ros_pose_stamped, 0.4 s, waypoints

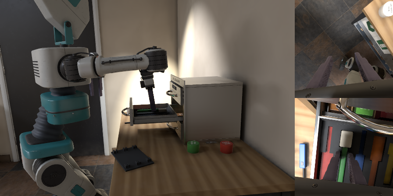R 457 -176 132, 12 -7 -99, -51 -86 0, 23. L 331 330 159, 0 0 -100, 50 -87 0, 62. Base. Camera -200 -1098 417, 55 81 -20, 82 -56 -4
right_pose: {position: {x: 0.4568, y: -0.1761, z: 0.1319}, orientation: {x: 0.962, y: -0.262, z: 0.068, w: 0.020}}
right_gripper: {position: 0.0230}
left_pose: {position: {x: 0.3309, y: 0.3297, z: 0.1594}, orientation: {x: 0.966, y: 0.257, z: -0.002, w: 0.001}}
left_gripper: {position: 0.0625}
base: {forward: 0.0000, left: 0.0000, turn_left: 0.000}

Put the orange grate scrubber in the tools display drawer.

right_pose: {position: {x: 0.4557, y: -0.1764, z: 0.1372}, orientation: {x: 0.963, y: -0.262, z: 0.068, w: 0.020}}
right_gripper: {position: 0.0291}
left_pose: {position: {x: 0.3309, y: 0.3297, z: 0.1638}, orientation: {x: 0.966, y: 0.257, z: -0.003, w: 0.002}}
base: {forward: -0.0002, left: 0.0001, turn_left: 0.000}
